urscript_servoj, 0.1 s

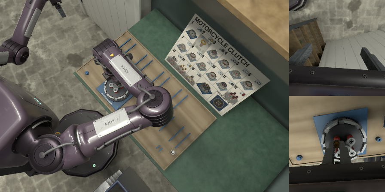R joints 97 32 -113 111 -70 -2 2, 412 -109 111, 1 0 -100, -24 -97 0, 11. L joints 26 12 8 86 17 -114 -58, 545 370 126, 0 1 -100, 50 87 0, 110. Torso joints 827. Base. Camera 221 -412 1056, 21 15 -97, 60 -80 1
servoj([1.6939, 0.5616, -1.9652, 1.9446, -1.2226, -0.0305, 0.0350]) # right
rq_move(230) # right
servoj([0.4459, 0.2097, 0.1383, 1.5057, 0.3031, -1.9919, -1.0182]) # left
rq_move(0) # left
set_torso([0.827])
set_base([0.000, 0.000, 0.0000])

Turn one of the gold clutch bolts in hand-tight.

servoj([1.6493, 0.5748, -1.9061, 1.9412, -1.2730, -0.0527, 0.5226]) # right
rq_move(255) # right
servoj([0.4471, 0.2110, 0.1374, 1.5080, 0.3028, -1.9960, -1.0174]) # left
set_torso([0.826])
